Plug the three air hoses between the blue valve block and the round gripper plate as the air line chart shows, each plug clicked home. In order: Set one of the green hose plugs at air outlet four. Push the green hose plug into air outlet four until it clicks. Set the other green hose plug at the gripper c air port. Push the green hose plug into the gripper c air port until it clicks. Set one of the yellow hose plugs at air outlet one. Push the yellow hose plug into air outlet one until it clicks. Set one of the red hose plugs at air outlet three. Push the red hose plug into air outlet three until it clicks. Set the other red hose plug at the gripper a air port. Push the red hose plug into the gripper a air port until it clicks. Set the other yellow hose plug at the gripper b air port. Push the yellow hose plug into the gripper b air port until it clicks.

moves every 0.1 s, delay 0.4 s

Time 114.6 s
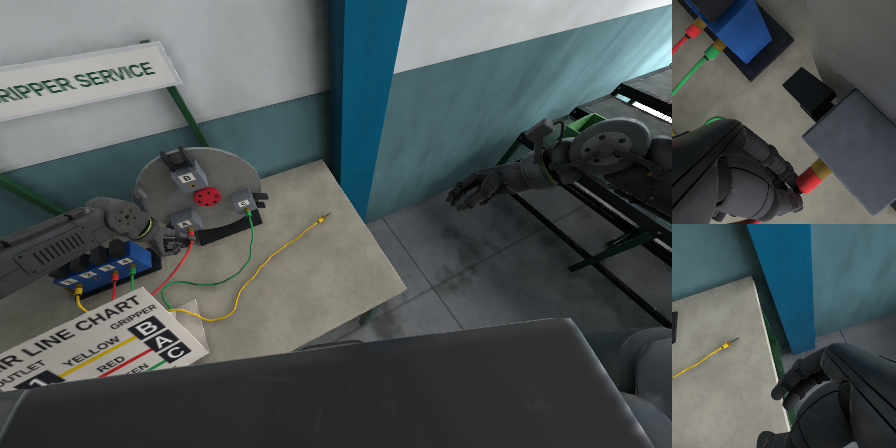C557 R565590316432565466507553585027t513519604i520559606m505559605r492534555l482533550e631551247 L396645326561572534567431526000t512468605i519453606m505456606r492465548l482465543e377566250

L499497507
L501497502
L503497499
L504498497
hold
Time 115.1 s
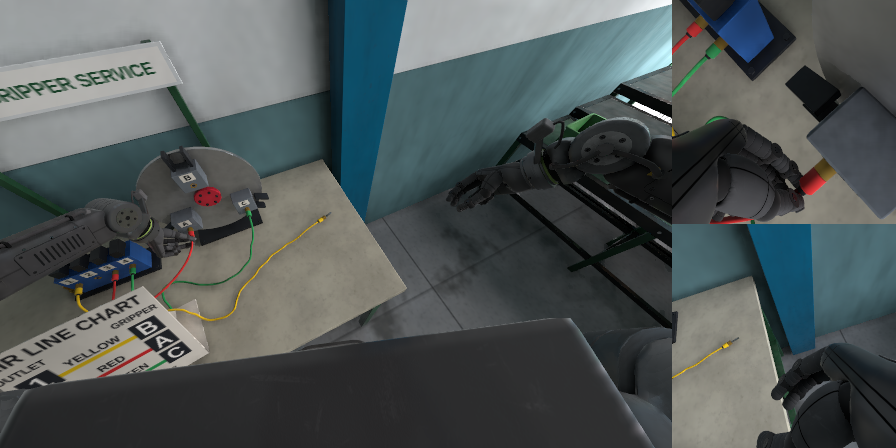C557 R565590316432565466508553585027t513519604i520559606m505559605r492534555l482533550e632551247 L397645325561572533567431527000t512468606i522456605m505456606r492464547l482465543e378566250

L503498498
hold
hold
hold
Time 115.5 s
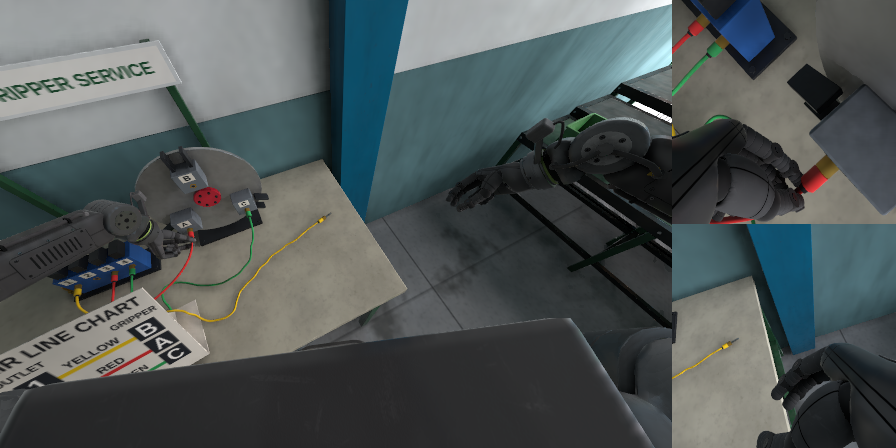C558 R565590316432565465508553584027t513519604i520559606m505559605r492534555l482533550e632550245 L398645323561572534567431527000t512468606i523456605m505456606r492464547l482465543e378565247

L502497499
L501497498t503472486i494510495m499512492r500500501l500500501
L499494497t501490495i496499499m500499497r500501503l500500502
L496491495t500508499i498489500m500488499r500502507l500501504
L491485490t501514500i500487500m501486500r500501505l501502506
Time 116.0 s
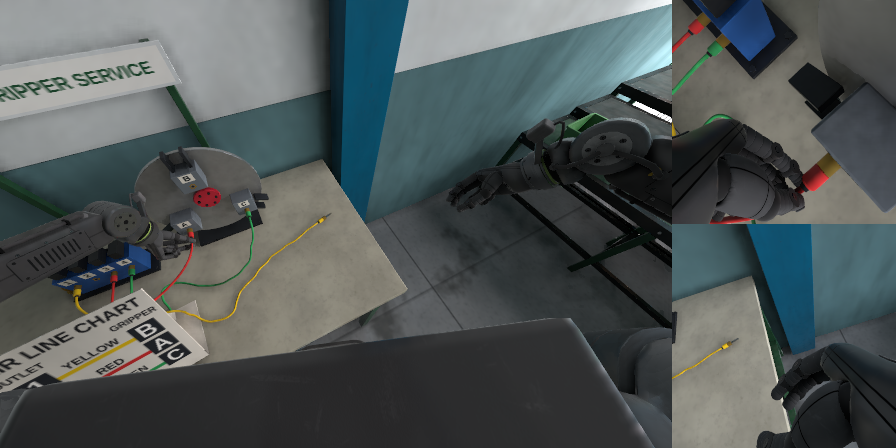C558 R565590315432565465508553584027t513519604i520559606m505559605r492534555l482533550e632550245 L398645323561572534567430527000t513468606i523456605m505456606r492464547l482465543e378565246

L487477485t500516500i500487500m501486500
L501469487502504501500t500509500i499494500m500493500r500500502
L519465493503508502500t500503500m500499500
L540468503504514503500i500501500r500500502l500500501
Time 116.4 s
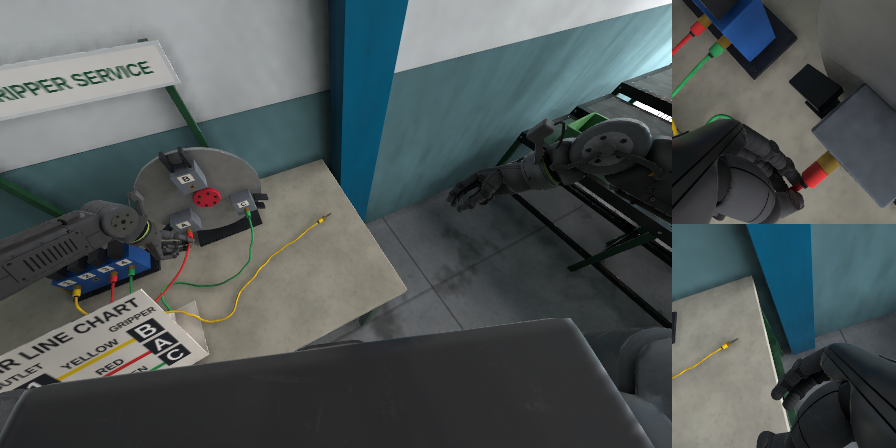C558 R565590315432565465508553584027t513519604i520559606m505559605r492534555l482533550e632550244 L397644322561571534567430526008t513470604i520449605m505449605r492466552l482466546e377564245

L553475511505517503500t500499500
L560483518505521503500r500500501
L562490522505523504500
L561496525504524504500e514513543
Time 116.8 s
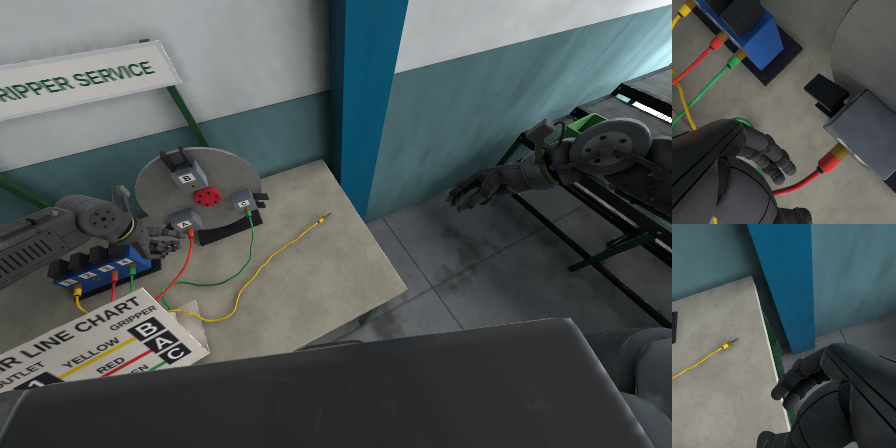C558 R565590315432565465508553584027t513519604i520559606m505559605r492534555l482533550e632550245 L399634319561572533569431521029t513481605i520440605m505440605r492466554l482467549e375560240

L561501527504525505500e519514549
L560505529503526506500e524514552
L560508531503527507500
L559512532503527508500
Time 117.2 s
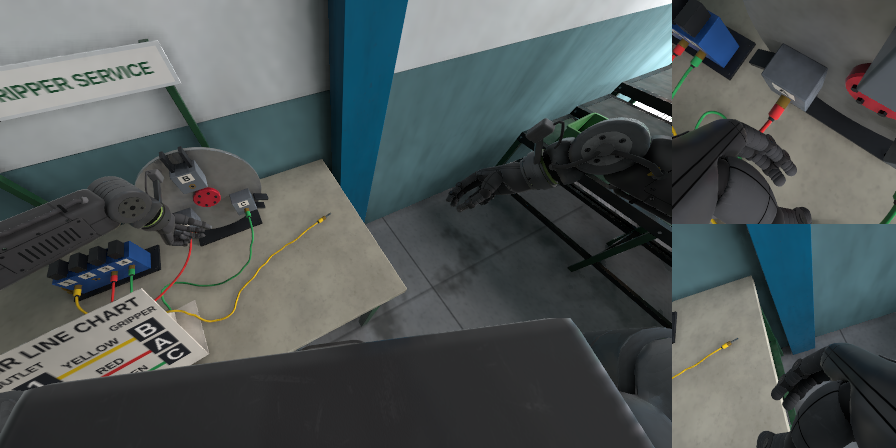C558 R565590315432565465508553584027t513519604i520559606m505559605r492534555l482533550e632550245 L415629324564573523574433503027t513481605i520441605m505441605r492466555l482467550e376562246

L558516532503527509500
L557520531503526511500e545508554
L555522531504525513500e550503553
L554525531505523515500e556503550
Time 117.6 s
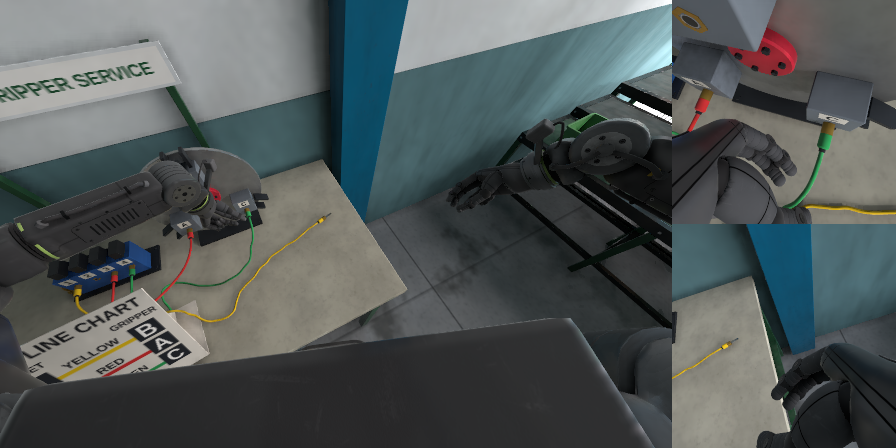C558 R565590315432565465508553584027t513519604i520559606m505559605r492534555l482533550e632550245 L438631334563577504575439475027t513481605i520441605m505441605r492466555l482467550e384567263

L553527530506522517500
L553531528508519519500
L553533525509517521500
L552536522511513523500
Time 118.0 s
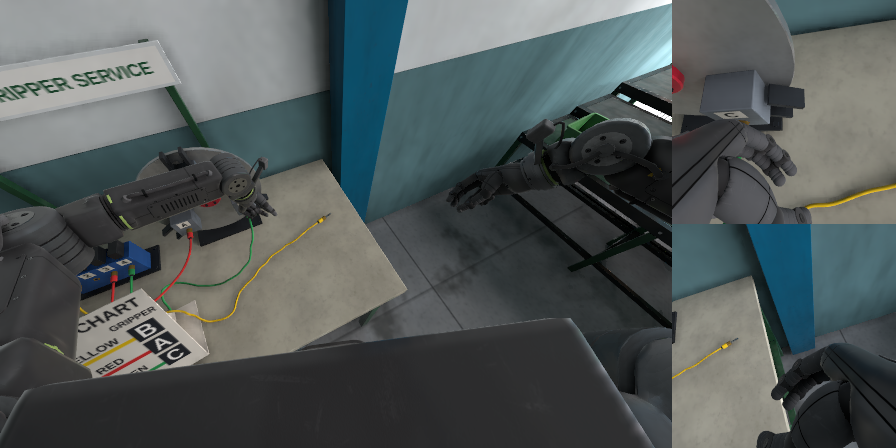C558 R565590315432565465508553584027t513519604i520559606m505559605r492534555l482533550e632550245 L457638344552585489571450451027t513481605i520441605m505441605r492466555l482467550e398571281

L551536519513510525500
L545533514513506523500
L537526510512503519500
L522516504508501512500
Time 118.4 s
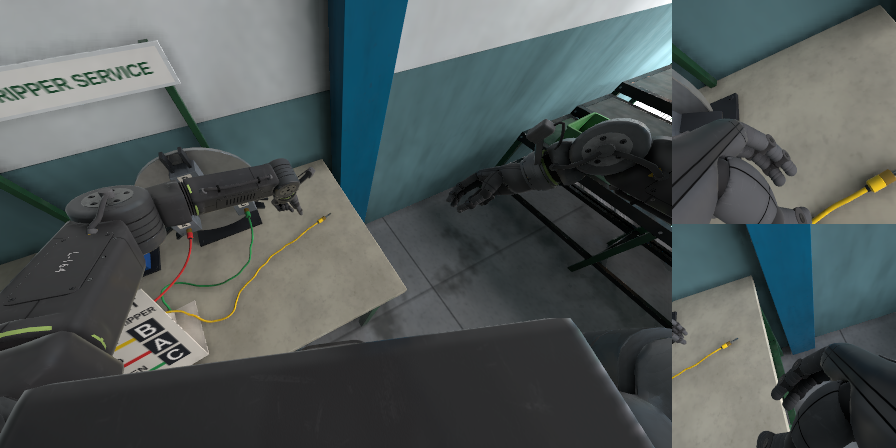C558 R565590315432565465508553584027t513519604i520559606m505559605r492534555l482533550e632550244 L474649354529595486567469432027t513481605i520441605m505441605r492466555l482467550e420574294

L510507501505500507500
hold
hold
hold
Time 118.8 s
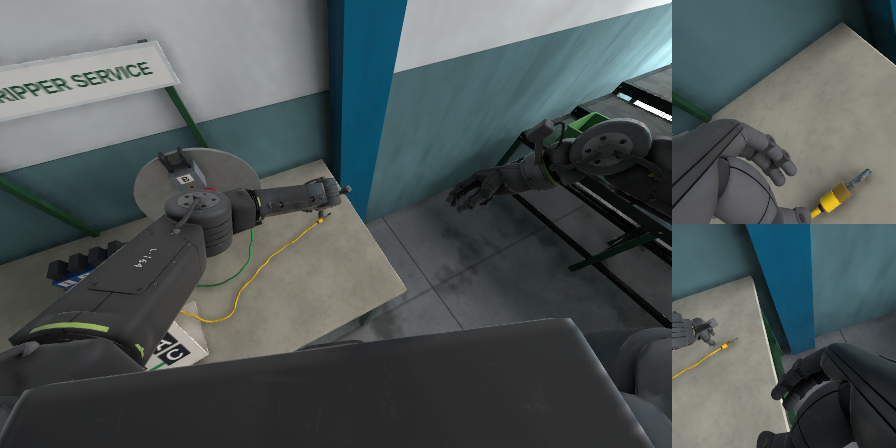C558 R564590315432565465508553584027t513519604i520559606m505559605r492534555l482533550e631550244 L488659359504600497566495425027t513481605i520441605m505441605r492466555l482467550e446581298

L499500499
hold
L500508499e505510494
L502523501500501500500e518522487
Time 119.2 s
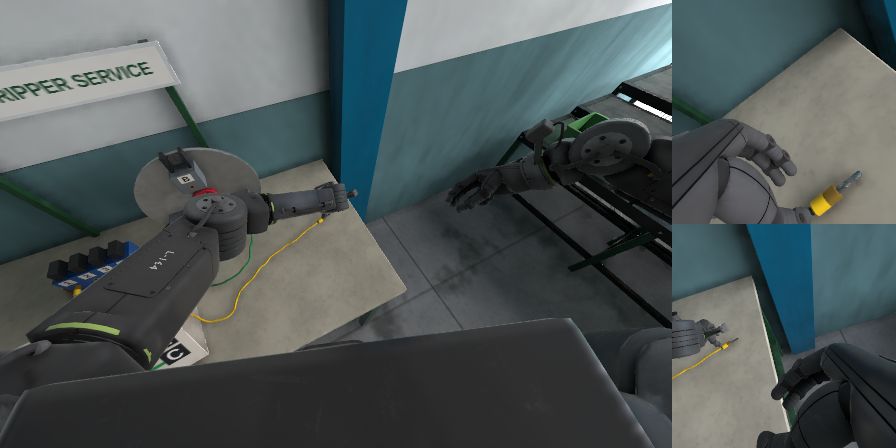C558 R564590315432565465508553584027t513519604i520559606m505559605r492534555l482533550e631550245 L489660360500600500566500425027t513481605i520441605m505441605r492466555l482467550e452583297

L503533501e528528481
L502531500e529524482
L500523498
L499514498
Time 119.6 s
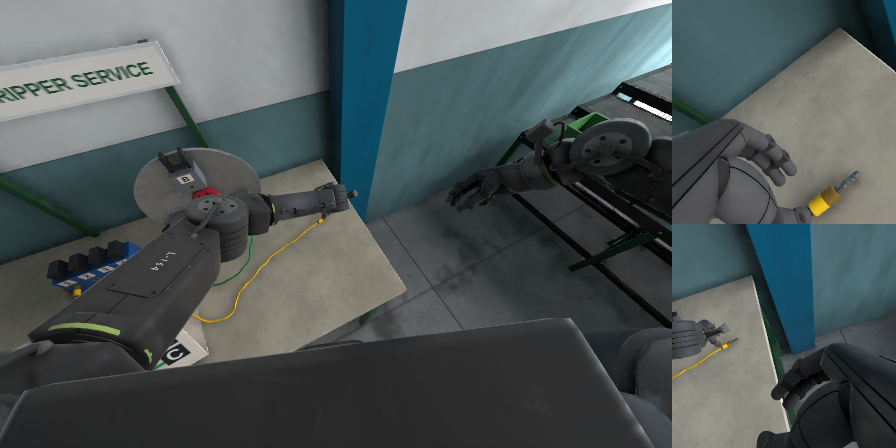C558 R564590315432565465507553584027t513519604i520559606m505559605r492534555l482533550e631550245 L489662360500600500566500425027t513481605i520441605m505441605r492466555l482467550e452584297

L499508499
hold
hold
hold
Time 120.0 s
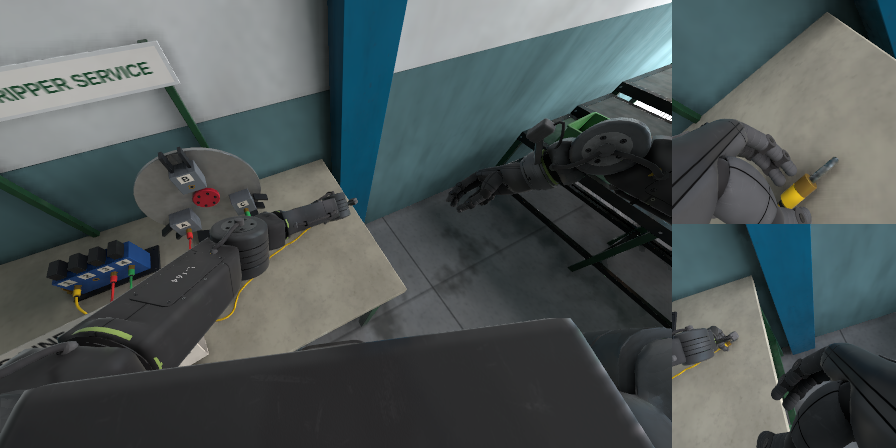C558 R564590315432565465508553584027t513519604i520559606m505559605r492534555l482533550e631550245 L490671360500600499565500424027t513481605i520441605m505441605r492466555l482467550e460592292

hold
hold
L498499498
hold
hold
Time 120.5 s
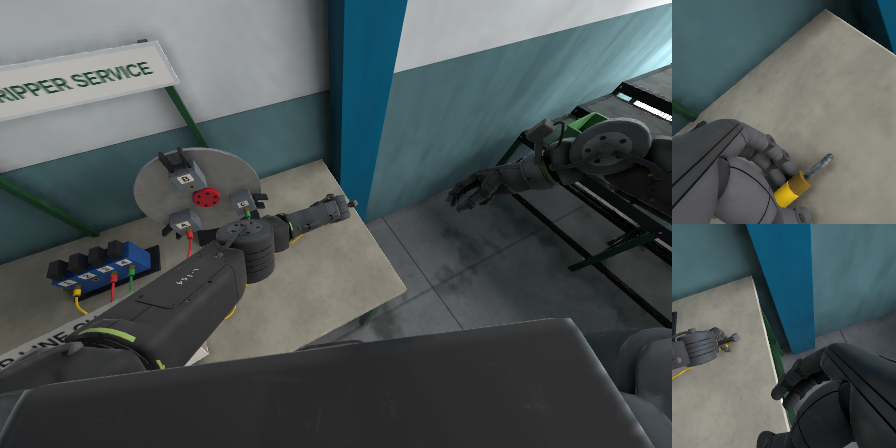C558 R564590315432565465507553584027t513519604i520559606m505559605r492534555l482533550e631550245 L490673361500600500565500424027t513481605i520441605m505441605r492466555l482467550e463593290

hold
L499498498t500497500i500502500m500503500
Lt500495500i500504500m500505500
Lt500495500i500504500m500505500
Lt500495500i500505500m500505500
Lt500496500i500505500m500505500
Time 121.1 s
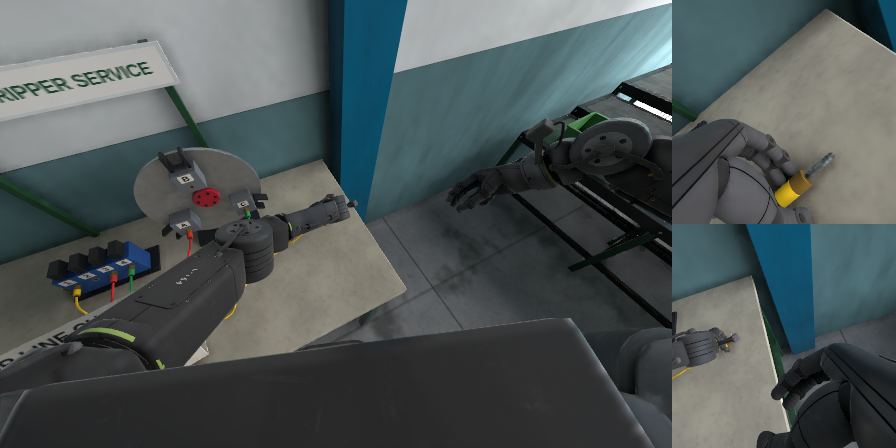C558 R564590315432565465507553584027t513519604i520559606m505559605r492534555l482533550e631550245 L490673360500600500565500424027t513481605i520441605m505441605r492466555l482467550e463593290

Lt500496500i500505500m500505500
Lt500495500i500505500m500505500
Lt499500500m500500499
Lt500491497i499503499m500504498l500500499
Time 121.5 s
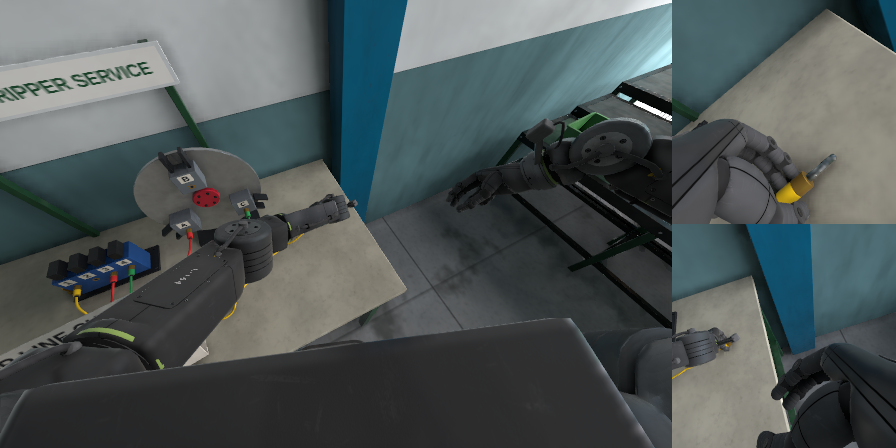C558 R564590315432565465507553584027t513519604i520559606m505559605r492534555l482533550e631550245 L490673360500600500565500424018t513476605i520445605m505446605r492466555l482467550e462593291

Lt501483494i498506497m500507496r500500497l500500498
Lt503477491i498508496m499511495
Lt503479492i498509496l501500498
Li499510496r500500498l501500498
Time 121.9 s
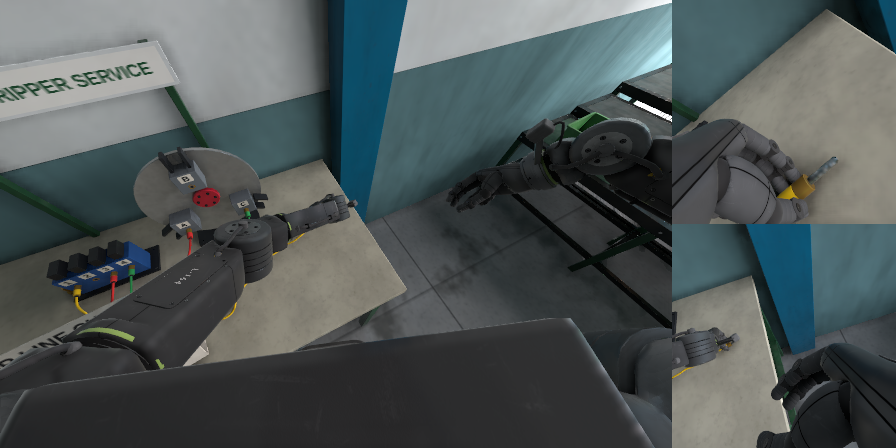C558 R564590315432565465507553584027t513519604i520559606m505559605r492534555l482533550e631550245 L490673360500600500565500424012t513474605i520450606m505449606r492466555l482467550e462593291

Lt502480492r500500498
Li499510497r500500498l500500498
hold
Lr500500498l500500498
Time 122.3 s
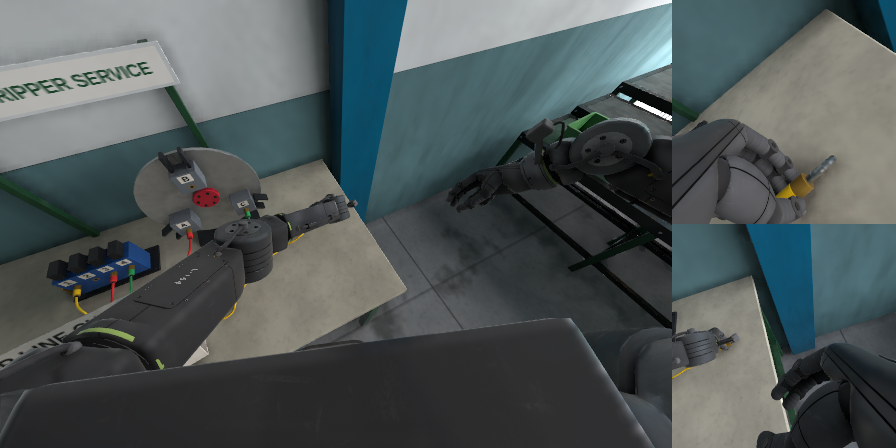C558 R564590315432565465507553584027t513519604i520559606m505559605r492534555l482533550e631550245 L490673360500600500565500424009t513472604i519450605m505450605r492466553l482467548e462593291

L499498499
L499495498
L499490498i498510496r499499498l500499499
L499485498
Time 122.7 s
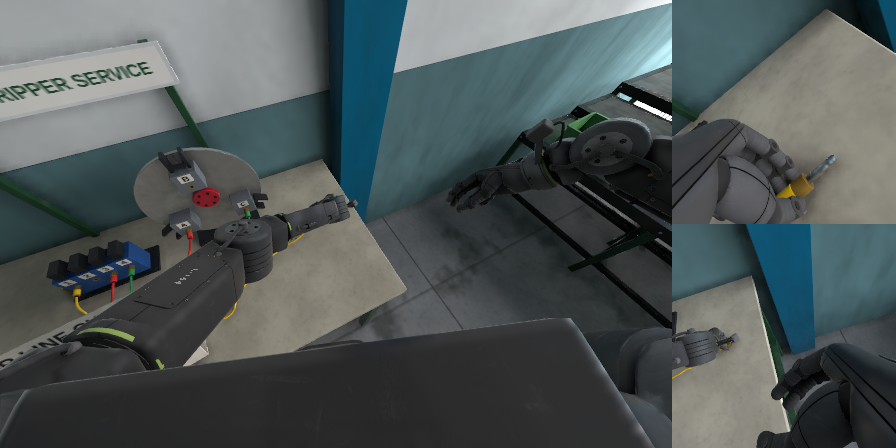C558 R564590315432565465507553584027t513519604i520559606m505559605r492534555l482533550e631550245 L490673360500600500565500424009t513472604i520450605m504450605r492466551l482467546e462593291

L496473499498499495500
L491456498495496487500
L485441498491494478500r500499499l500499499e435476513
L481432496489492473500e430465512
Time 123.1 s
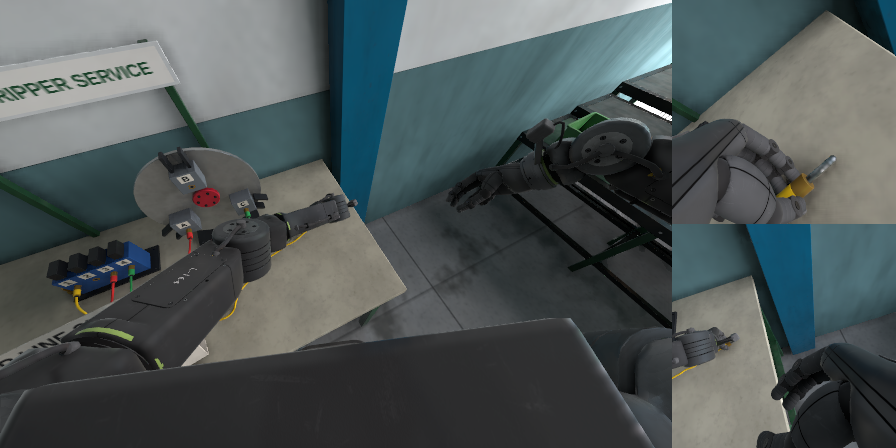C558 R564590315432565465507553584027t513519604i520559606m505559605r492534555l482533550e631550245 L490672360500600500565500424009t513472604i520450605m504450605r492466549l482467544e461592291

L478430494488492470500e430457508
L477430491488492468500e433452503
L475432487488492467500e434457493
L474433484489491466500e436468483
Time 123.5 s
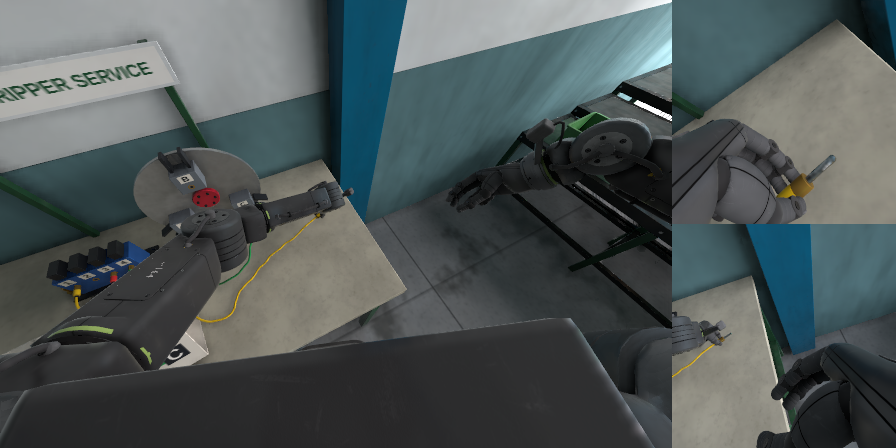C558 R564590315432565465507553584027t513519604i520559606m505559605r492534555l482533550e631550245 L488660360511599496567489427009t513472604i520450605m504450605r491465548l482466544e446588294

L471436481490491465500
L468438478491490465500
L463443474492489465500
L458449470493487466500
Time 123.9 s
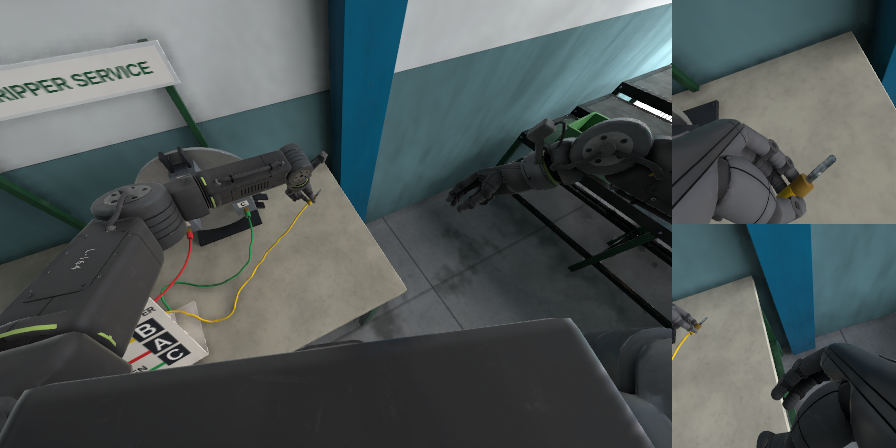C558 R565590315432565465507553584027t513519604i520559606m505559605r492534555l482533550e632550244 L483637357545588487564457436009t513472604i520450605m504450605r491464547l482465543e424574296

L452459465494485468500
L447469462494483470500
L442483461494480474500
L439496461493479478500
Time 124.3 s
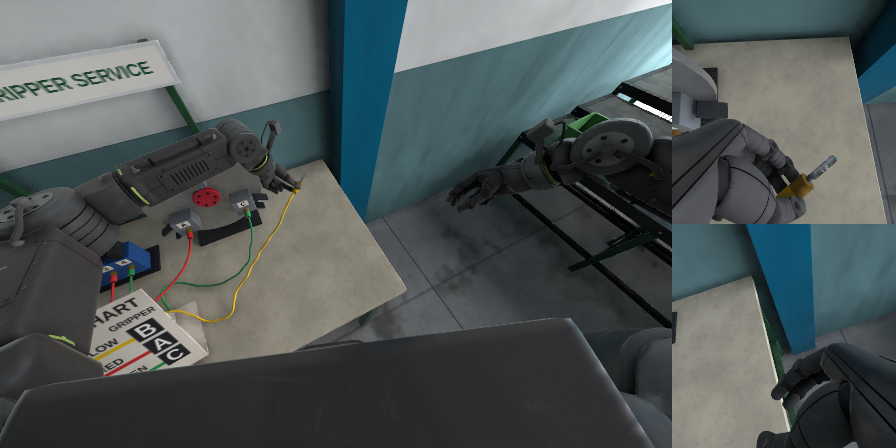C558 R565590315432565465507553584027t513519604i520559606m505559605r492534555l482533550e632550244 L474616351577563487549429449009t513472604i520450605m504450605r491464547l482465543e403569285

L437507464491478482500
L437516467490477485500
L436520472487477487500
L435521478484476488500
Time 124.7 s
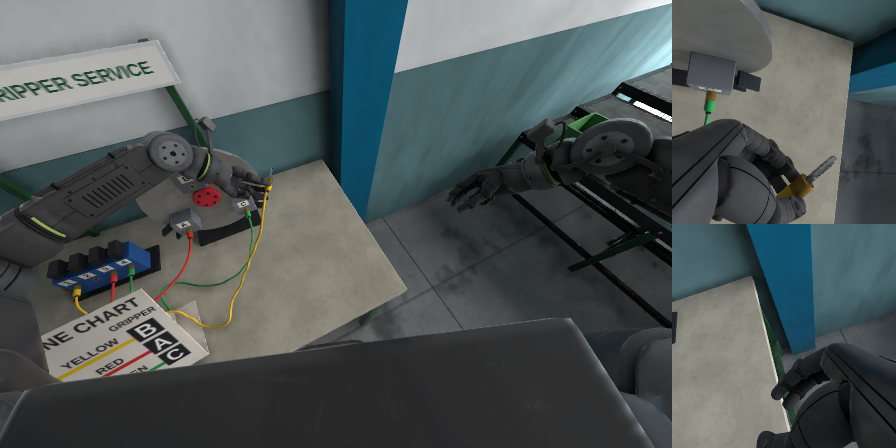C558 R565590315432565465507553584027t513519604i520559606m505559605r492534555l482533550e632550245 L458604340595532500530413462009t513472604i520450605m504450605r491464547l482465543e385569264

L440514486483479489500
L451504496485483490500
L466496502489489492500
L482494503494494495500
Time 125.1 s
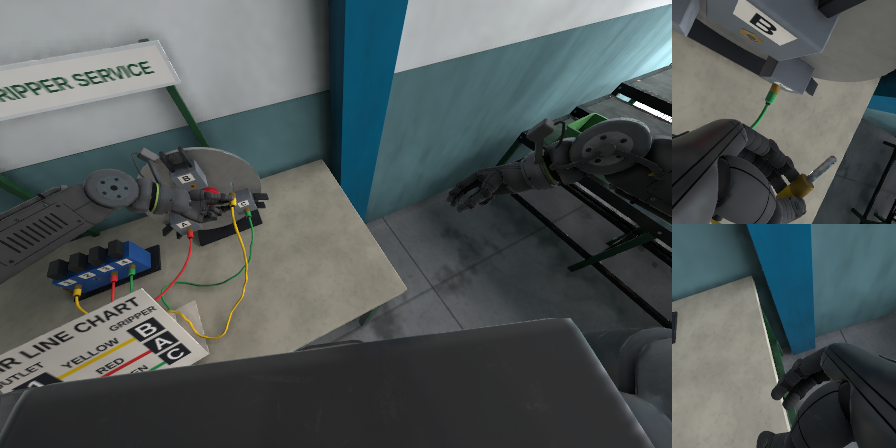C558 R565590315432565465507553584027t513519604i520559606m505559605r492534555l482533550e632550245 L438607330596515523521405479009t513472604i520450605m504450605r491464547l482465543e377565243

hold
hold
L500499499
hold
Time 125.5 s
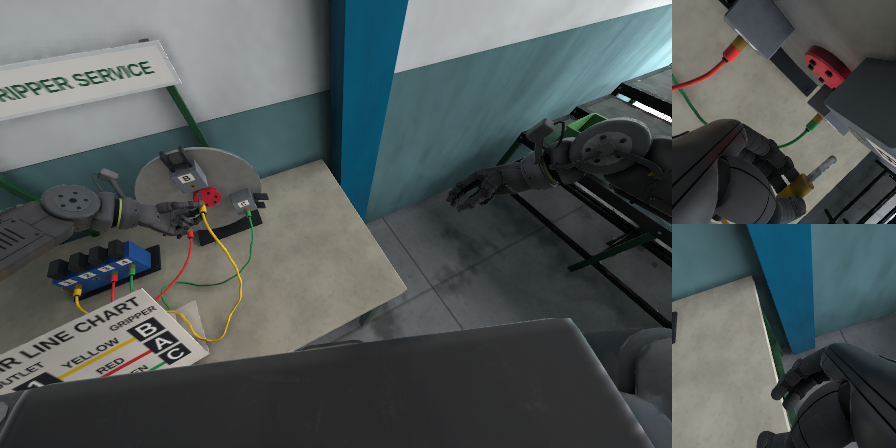C558 R565590315432565465508553584027t513519604i520559606m505559605r492534555l482533550e632550245 L420610328591510541511401499009t513472604i520450605m504450605r491464547l482465543e375562237

L500499500
L499498504
L498496508
L497496509
L497497507
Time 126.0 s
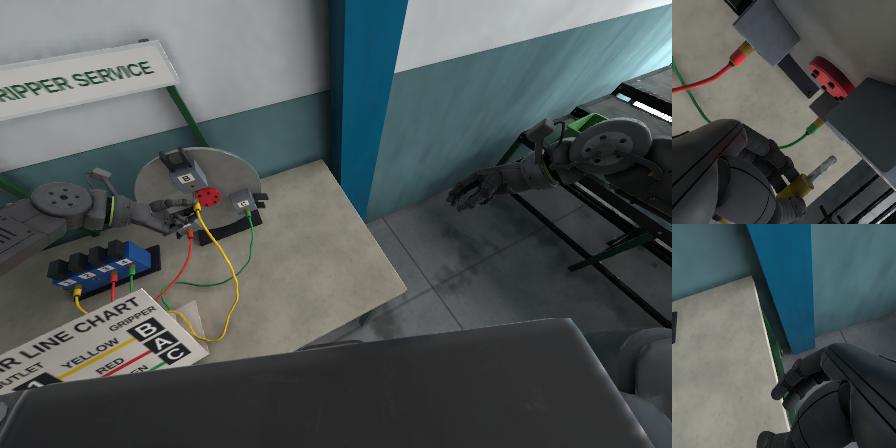C558 R565590315432565465508553584027t513519604i520559606m505559605r492534555l482533550e632550245 L418609328590509543509400502009t513472604i520450605m504450605r491464547l482465543e375561237

L497499505499500500500
L497499505
L496499505499501499500
L496498506498501499500
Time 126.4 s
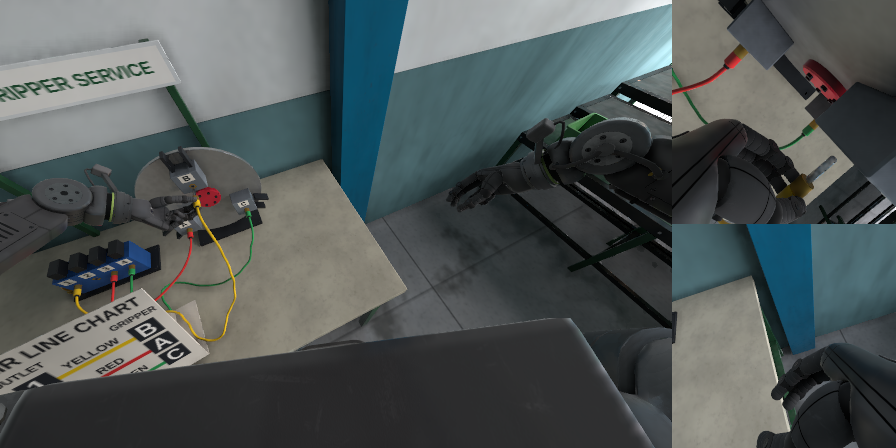C558 R565590315432565465508553584027t513519604i520559606m505559605r492534555l482533550e632550245 L418608331590509543509400502009t513472604i520450605m504450605r491464547l482465543e375562238

L496498506
L497499507
L496499507
L496499508
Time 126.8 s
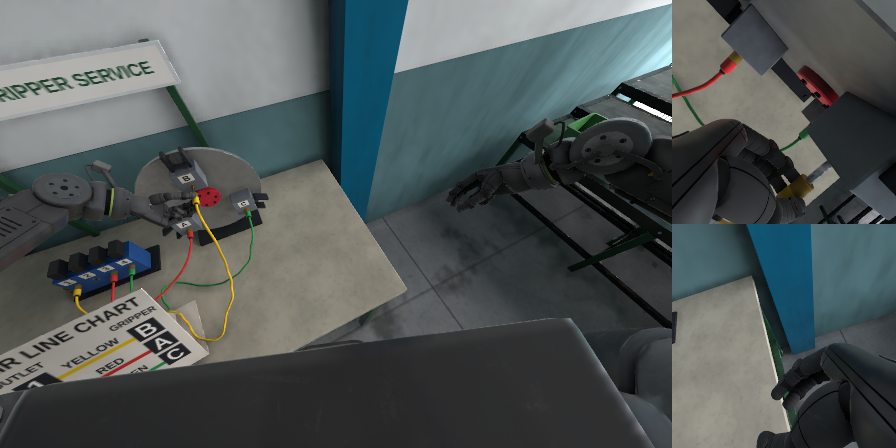C558 R565590315432565465508553584027t513519604i520559606m505559605r492534555l482533550e632550245 L416608333590509542509400503009t512472604i520450605m504450605r491464547l482465543e376564240

L496499507
hold
hold
hold
